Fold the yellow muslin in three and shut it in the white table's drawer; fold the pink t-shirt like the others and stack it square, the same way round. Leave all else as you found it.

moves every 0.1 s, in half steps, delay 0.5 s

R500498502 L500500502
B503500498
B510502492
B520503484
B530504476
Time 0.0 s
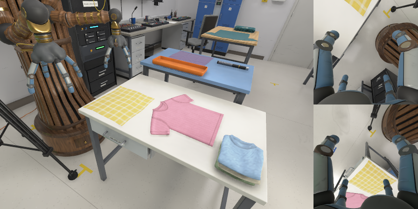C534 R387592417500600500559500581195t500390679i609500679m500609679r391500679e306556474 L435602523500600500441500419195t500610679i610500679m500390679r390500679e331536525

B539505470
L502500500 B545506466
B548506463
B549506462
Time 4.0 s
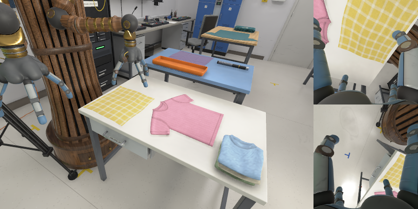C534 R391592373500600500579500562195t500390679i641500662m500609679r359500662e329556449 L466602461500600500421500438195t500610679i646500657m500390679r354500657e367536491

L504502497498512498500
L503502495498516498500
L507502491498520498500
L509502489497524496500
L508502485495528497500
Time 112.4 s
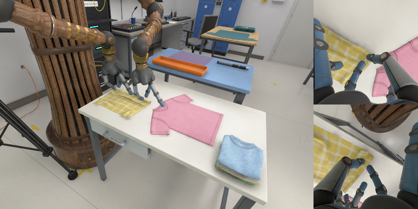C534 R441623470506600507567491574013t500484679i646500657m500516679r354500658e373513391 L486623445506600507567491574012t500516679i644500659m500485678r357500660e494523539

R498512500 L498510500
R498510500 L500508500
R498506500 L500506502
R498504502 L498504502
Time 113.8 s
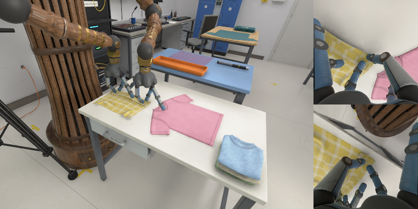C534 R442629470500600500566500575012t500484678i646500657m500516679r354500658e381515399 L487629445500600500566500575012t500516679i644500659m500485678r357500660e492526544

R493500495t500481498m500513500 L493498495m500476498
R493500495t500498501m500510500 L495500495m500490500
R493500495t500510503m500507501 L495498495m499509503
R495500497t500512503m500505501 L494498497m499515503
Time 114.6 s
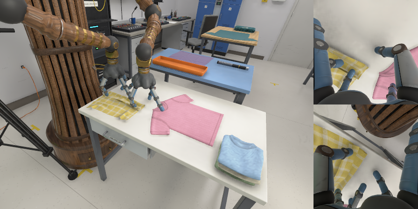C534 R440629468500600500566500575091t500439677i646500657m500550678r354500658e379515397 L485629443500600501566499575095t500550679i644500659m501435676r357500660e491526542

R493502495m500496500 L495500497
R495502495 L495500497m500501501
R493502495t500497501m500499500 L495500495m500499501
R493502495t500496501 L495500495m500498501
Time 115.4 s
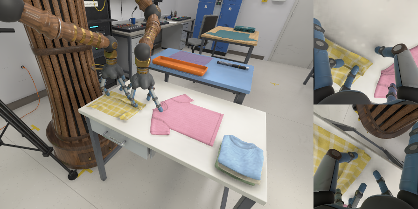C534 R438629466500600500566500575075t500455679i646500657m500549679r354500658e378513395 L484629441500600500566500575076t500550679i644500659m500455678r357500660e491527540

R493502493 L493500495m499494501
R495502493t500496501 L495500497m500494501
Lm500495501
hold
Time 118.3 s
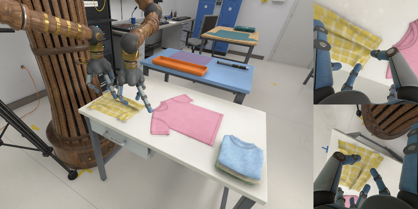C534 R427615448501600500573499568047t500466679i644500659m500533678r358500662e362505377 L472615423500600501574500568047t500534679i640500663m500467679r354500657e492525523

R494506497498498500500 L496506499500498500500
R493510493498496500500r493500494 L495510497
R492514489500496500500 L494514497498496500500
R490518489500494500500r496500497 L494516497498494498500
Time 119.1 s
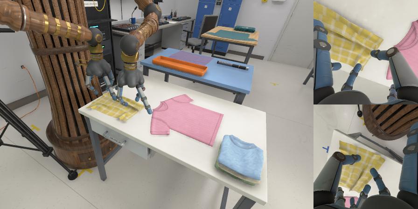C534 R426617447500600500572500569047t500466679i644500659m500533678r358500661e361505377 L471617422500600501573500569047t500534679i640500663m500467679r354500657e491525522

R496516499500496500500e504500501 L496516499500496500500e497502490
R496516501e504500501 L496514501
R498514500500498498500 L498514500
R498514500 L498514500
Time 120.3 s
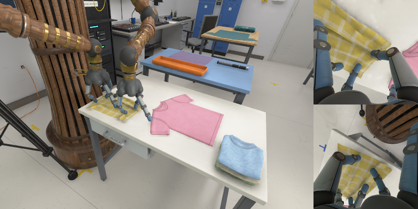C534 R425629444500600500567500574047t500466679i644500659m500533678r354500658e361508379 L470628421500600501568500574047t500534679i640500663m500467679r354500657e486529520

hold
Rt500501501i502500498m500499501 Lt500498500m500502500
Rt500504500m500496500 Lt500496500m500505500
Rt500505500m500496500
Rt500505500m500496500 Lt500497501m500504500
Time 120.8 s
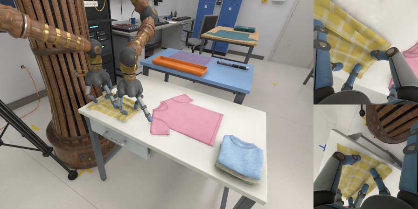C534 R425629444500600500567500574046t500467679i644500659m500533678r354500658e361508379 L470629421500600501568499574047t500533678i640500663m500467679r354500657e486529519

Rt500504501m500496501 Lt500497501m500504500
Rt500504501 Lt500497501m500504500
Rt500504501m500496501 Lt500496500m500505500
Rt500504500m500496500 Lt500496500m500505500
Rt500505500m500495500 Lt500497501m500505500
Rt500504500m500496500 Lt500497501m500505500
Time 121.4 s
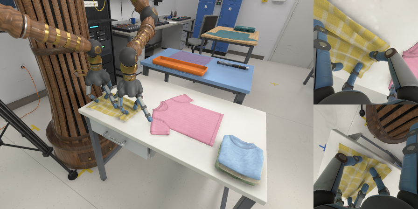C534 R425629444500600500567500574036t500473678i643500660m500528678r354500658e361508379 L470629421500600501568499574037t500528678i640500663m500472679r354500657e486529519

Rt500504501m500496501 Lt500497501m500505500
Rt500503501m500496501 Lt500497501m500505500
Rt500504501m500496501 Lt500497501m500505500
Rt500504500m500496500 Lt500497501m500505500
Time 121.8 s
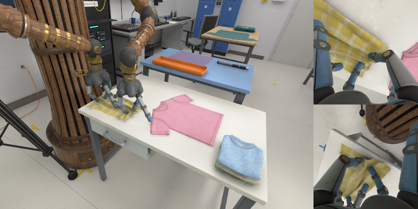C534 R425629444500600500567500574024t500479679i643500660m500523679r354500658e361508379 L470629421500600501568499574025t500522678i640500663m500477679r354500657e486529519

Rt500504500m500495500 Lt500497501m500505500
Rt500504500m500496500 Lt500497501m500505500
Rt500503501m500496501 Lt500496501m500505500
Rt500499500m500495500 Lt500496501m500505500
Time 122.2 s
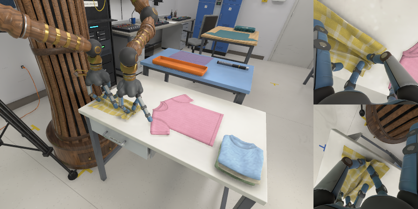C534 R425629444500600500567500574011t500486678i643500660m500517679r354500658e361508379 L470629421500600501568499574014t500516678i640500663m500483679r354500657e486529519

Rt500510494i501500499m500486492r503500502 Lt500501500m500507501
Rt500521487i498500502m500472481r507500506 Lt500499499
Rt500529480i494500505m500463470r508500506 Lt500487493i504500496m500517489r502500502
Ri492500506r508500506 Lt500476486i501500499m500528477r506500505
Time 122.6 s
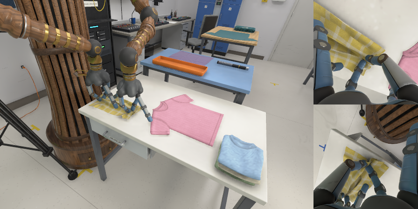C534 R425629444500600500567500574000t500491679i643500660m500511679r354500658e361508379 L470629421500600501568500574003t500511678i640500663m500488679r354500657e486529519

Ri492500506r508500506 Lt500469479i497500503m500538466r509500507
Ri494500504r508500505 Lt500471480i495500504m500539467r508500506
Ri498500501r508500505 Li494500504r508500506
Rr508500505 Li494500504m500540468r508500506
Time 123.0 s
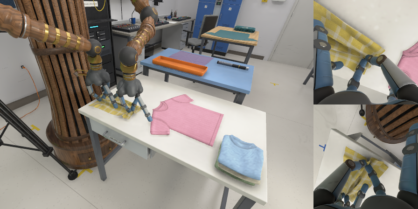C534 R425629444500600500567500574000t500491679i642500661m500510679r357500660e361508379 L470628421500600500568500574000t500512680i640500663m500493681r354500657e486529519

Ri503500498r508500505 Li495500503r508500505
Rr509500505 Li494500504r508500505
Ri504500497r509500504 Li494500504r508500505
Rr507500503 Li495500503r509500505
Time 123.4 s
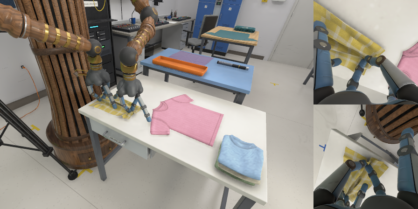C534 R425629444500600500567500574000t500491679i629500671m500510679r367500668e361508379 L470629421500600500568500574000t500508679i636500666m500491680r362500664e486529520

Li498500501r506500503
Li499500500r504500502
Li498500501r503500501
Li497500501r503500501
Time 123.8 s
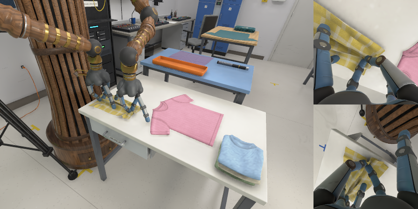C534 R425629444500600500567500574000t500491679i626500673m500510679r378500674e361508379 L470629421500600500568500574000t500508679i629500671m500491680r372500671e486529520

Li497500502r503500501
Li497500501r502500501
Li497500501
Li498500500
Li497500501
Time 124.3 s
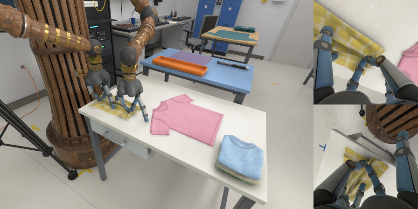C534 R425629444500600500567500574000t500491679i623500675m500510679r384500677e361508379 L470629421500600500568500574000t500508679i623500674m500491680r382500676e486529520

Li497500501
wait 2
R498502502 L498502502
R498498502 L499498504
R501490506 L501490506
R503482510 L503482510
R504476512 L503476510
R504474512 L503474510
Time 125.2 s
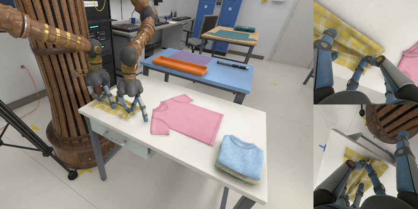C534 R425629444500600500567500574000t500491679i623500675m500510679r384500677e361508379 L470629421500600500568500574000t500508679i616500677m500490681r384500677e486529520

R504474512 L503474510
R504474512 L503474510
R503474510 L503474510
R505474509i506500496 L503474510
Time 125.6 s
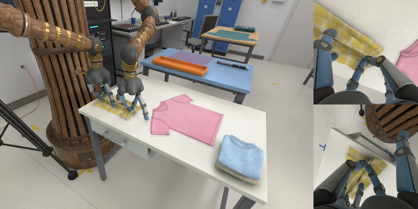C534 R425626445500600500567500574000t500491679i623500675m500510679r384500677e361508379 L471626422500600500568500574000t500508679i616500677m500490681r384500677e487529521

R506474511e514486496 L504474512
R504474512 L503472510
R504474512 L505472509
R504474512 L503474510
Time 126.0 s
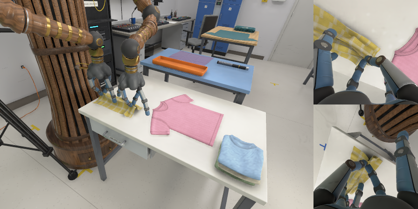C534 R427620448500600500567500574000t500491679i623500675m500510679r384500677e363506378 L472620424500600500568500574000t500508679i616500677m500490681r384500677e489527524

R503476510 L501478508
R503480508 L501480508e510488503
R501486506 L503484506
R501490504 L501490504
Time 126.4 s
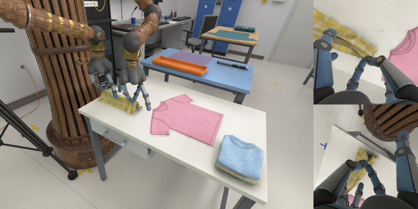C534 R428615450500600500567500574000t500491679i624500674m500510679r384500677e365503378 L473614426500600500568500574000t500508679i616500677m500490681r384500677e491526527

L498494502
hold
hold
hold
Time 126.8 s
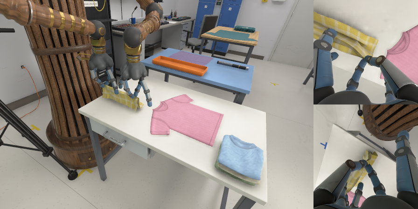C534 R429610452500600500567500574000t500491679i624500674m500510679r384500677e367502378 L474610428500600500568500574000t500508679i616500677m500490681r384500677e493524529

hold
hold
hold
R498496502 L498496502
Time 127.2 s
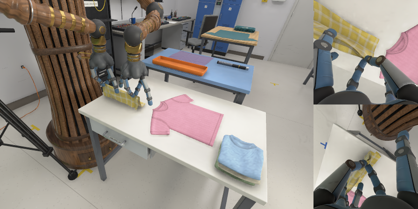C534 R429609452500600500567500574000t500491679i624500674m500510679r384500677e367502378 L475609429500600500568500574000t500508679i616500677m500490681r384500677e494523530

R501492506 L501492506
R503486510 L503486510
R504482516 L506482513
R509478519 L508476517
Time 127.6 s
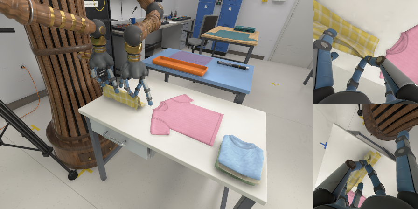C534 R429609452500600500567500574000t500491679i624500674m500510679r384500677e367502378 L475609429500600500568500574000t500508679i616500677m500490681r384500677e494523530

R511472523 L511472521
R511470523 L511470523
R511470523 L511468523
R511468525e525488509 L511468523
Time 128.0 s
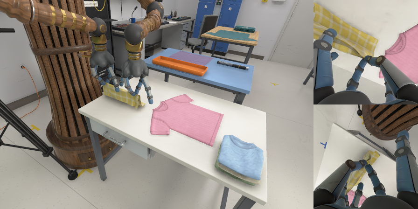C534 R430607454500600500567500574000t500491679i624500674m500510679r384500677e368501378 L475607430500600500568500574000t500508679i616500677m500490681r384500677e494523531

R511468525 L513468522
R514468526 L513468522
R512470527 L513468522
R511468525 L511468523
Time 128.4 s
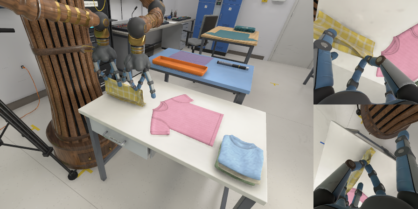C534 R433601459500600500567500574000t500491679i624500674m500510679r384500677e372500380 L478601435500600500568500574000t500508679i616500677m500490681r384500677e496521536

R511468525 L511468525
R513468522 L511468525
R513470524 L511468523
R511468525e526486511 L513468522
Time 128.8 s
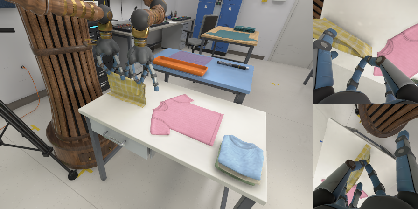C534 R436594464500600500567500574000t500491679i624500674m500510679r384500677e377498382 L482594440500600500568500574000t500508679i616500677m500490681r384500677e499518542

R511468525 L513468522
R511470525 L511470523
R511472523 L509472521
R508476517 L508476517
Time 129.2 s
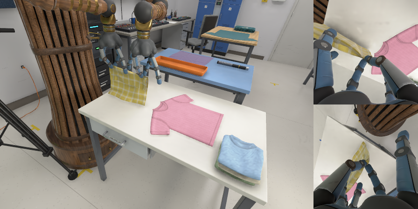C534 R440587470500600500567500574000t500491679i624500674m500510679r384500677e382497385 L485587445500600500568500574000t500508679i616500677m500490681r384500677e501515547

R506480513 L506480513
R504486512 L503484510
R501490508 L501490506
L501494504
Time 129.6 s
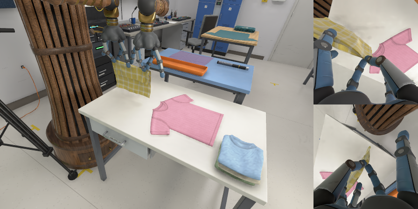C534 R443581475500600500567500574000t500491679i624500674m500510679r384500677e388494388 L488580450500600500568500574000t500508679i616500677m500490681r384500677e502512552

R498498500
hold
hold
hold
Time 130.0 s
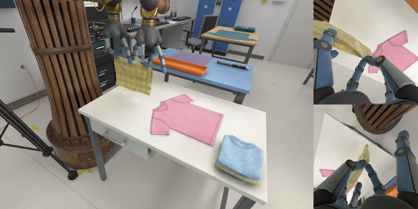C534 R445577478500600500567500574000t500491679i624500674m500510679r384500677e391493390 L489577453500600500568500574000t500508679i616500677m500490681r384500677e503510556

hold
L496498499
R496498501
L496498501
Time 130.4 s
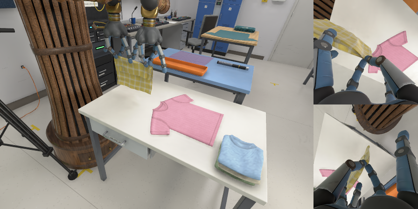C534 R445577478500600500567500574000t500491679i624500674m500510679r384500677e391493390 L490576453500600500568500574000t500508679i616500677m500490681r384500677e503510556

hold
R496500501
hold
hold
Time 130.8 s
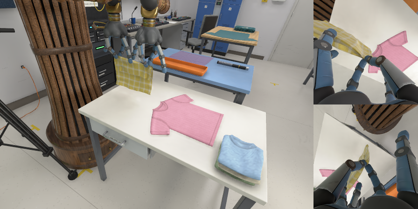C534 R445577478500600500567500574000t500491679i624500674m500510679r384500677e391493390 L490576453500600500568500574000t500508679i616500677m500490681r384500677e503510556

hold
hold
hold
hold
hold
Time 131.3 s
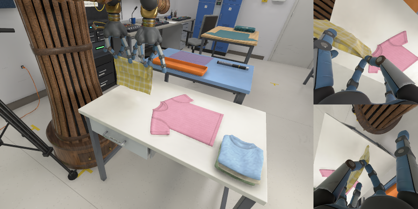C534 R444577478500600500567500574000t500491679i624500674m500510679r384500677e391493390 L489576453500600500568500574000t500508679i616500677m500490681r384500677e503510556

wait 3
R496500499 L496500499
R495502497 L495502497
R495504493502500498500 L495504495502500498500
R493506491 L493506491
R490510489504500497500 L490510487502500498500
R490512487 L490512485501500496500
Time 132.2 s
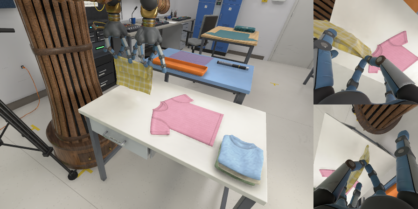C534 R444577478500600500567500574000t500491679i624500674m500510679r384500677e391493390 L489576453500600500568500574000t500508679i616500677m500490681r384500677e503510556

R489516481504500497500 L490514483503500495500
R487518482503500495500e475504481 L487516482
R485520482503500495500 L485520480503500495500
R485520480505500495500 L485522480505500493500
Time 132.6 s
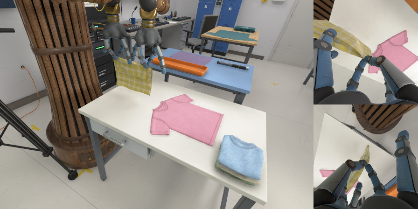C534 R444578477501600501567499574000t500491679i624500674m500510679r384500677e389494389 L489578452500600501568499574000t500508679i616500677m500490681r384500677e503511554

R485522480507500493500 L485522480507500493500e502500455
R483524480509500493500 L485524480507500493500
R485526480509500493500 L485526480507500491500
R485528480507500493500 L485526482507500491500
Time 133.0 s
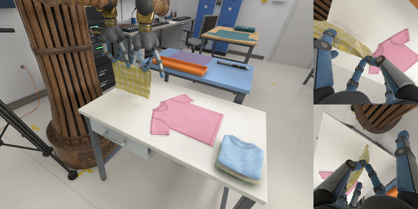C534 R442582473503600503567495574000t500491679i624500674m500510679r384500677e384495385 L487581448503600503568496574000t500508679i616500677m500490681r384500677e503512548

R485528480507500491500 L485526482507500493500
R485528482507500491500 L485526482507500493500
R485528480507500493500 L485526480507500491500
R485528480509500493500 L485528480507500491500
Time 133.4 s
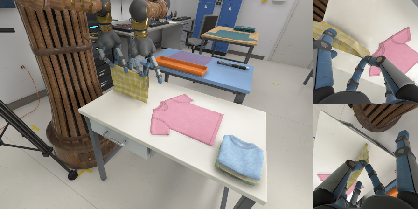C534 R440587469507599509567489573000t500491679i624500674m500510679r384500677e374498380 L485587443507599509567489573000t500508679i616500677m500490681r384500677e503513539

R485528480509500493500 L485528480507500493500
R485526480507500493500e456506486 L485526480507500493500
R485526480507500493500e458504486 L487526480507500491500
R487526480509502491500t500528481e454506488 L485524480507500491500
